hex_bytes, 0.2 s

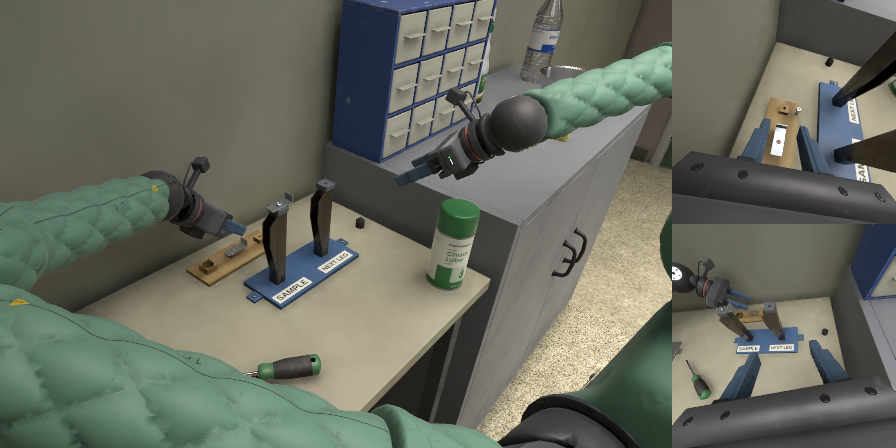R 169 424 853, -67 64 38, 49 0 87, 68. L -170 588 885, 47 64 61, 79 0 -61, 38. Camera 674, 4 54 84, 100 -7 0

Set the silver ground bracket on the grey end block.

7FE8017FB8018007FF6197508037F08018007FFA80
